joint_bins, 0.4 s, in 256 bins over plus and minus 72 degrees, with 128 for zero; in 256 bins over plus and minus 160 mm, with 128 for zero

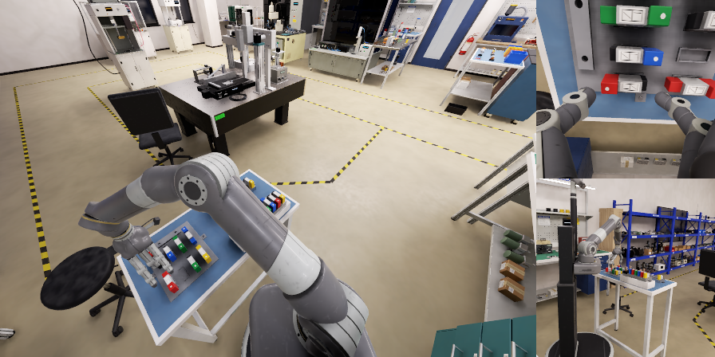R joints -42 50 32 80 -48 68 -157, 364 572 88, 0 0 -100, -78 -62 0, 82, tips 0 -53 176, 30 125 157, 0 52 178, -30 125 157. Torso joints 794. Base. Camera 20 146 808, 69 -10 -72, -14 -99 0

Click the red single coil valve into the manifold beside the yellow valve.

128 130 128 128 128 126 129 137 128 128 128 128 128 128 128 128 128 128 128 128 128 128 128 128
